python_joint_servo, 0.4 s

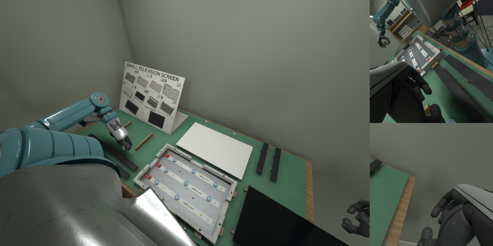R joints 67 55 -78 113 34 -58 80, 529 -210 80, 8 23 -97, 99 -13 5, 13, tips 18 28 106, 17 67 107, 6 44 75. L joints -45 55 49 94 107 -95 -104, 195 513 52, -1 -6 -100, -15 99 -6, 12, tips 17 -28 106, 17 -66 108, 7 -44 74. Torso joints 313. Base. Head 45 43. Camera 125 58 554, 52 51 -69, 71 -71 0
right.servo_j([1.162, 0.964, -1.365, 1.965, 0.593, -1.017, 1.404])
right.gripper.move(0.013)
right.move_thumb(0.018, 0.028, 0.106)
right.move_index(0.017, 0.067, 0.107)
right.move_middle(0.006, 0.044, 0.075)
left.servo_j([-0.778, 0.953, 0.859, 1.635, 1.869, -1.664, -1.812])
left.gripper.move(0.012)
left.move_thumb(0.017, -0.028, 0.106)
left.move_index(0.017, -0.066, 0.108)
left.move_middle(0.007, -0.044, 0.074)
torso.move(0.313)
base.move(0.000, 0.000, 0.000)
head.move(0.783, 0.756)

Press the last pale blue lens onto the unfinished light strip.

right.servo_j([1.162, 0.964, -1.365, 1.966, 0.593, -1.018, 1.404])
right.move_thumb(0.018, 0.027, 0.107)
left.servo_j([-0.744, 0.970, 0.834, 1.487, 1.870, -1.652, -1.896])
